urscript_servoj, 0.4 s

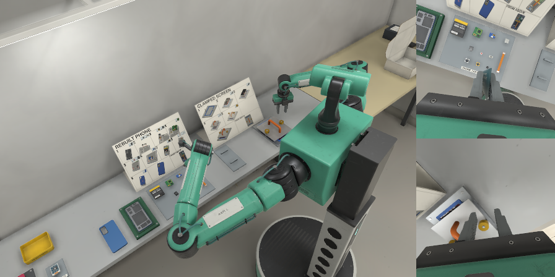R joints 68 71 -81 112 -102 81 78, 499 -394 86, 0 0 -100, -60 -80 0, 35. L joints 65 74 -59 134 -111 86 -123, 485 330 235, 41 0 -91, -1 -100 0, 11. Torso joints 651. Base. Camera -288 865 1357, 54 -45 -71, -71 -70 -9
servoj([1.1809, 1.2382, -1.4211, 1.9569, -1.7729, 1.4120, 1.3694]) # right
rq_move(174) # right
servoj([1.1330, 1.2954, -1.0340, 2.3458, -1.9357, 1.5030, -2.1509]) # left
rq_move(229) # left
set_torso([0.651])
set_base([0.000, 0.000, 0.0000])

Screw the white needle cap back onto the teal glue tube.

servoj([1.1902, 1.2082, -1.4115, 1.6679, -1.7202, 1.3894, 0.5908]) # right
rq_move(181) # right
servoj([1.1336, 1.2954, -1.0336, 2.3463, -1.9351, 1.5041, -2.1506]) # left
rq_move(232) # left
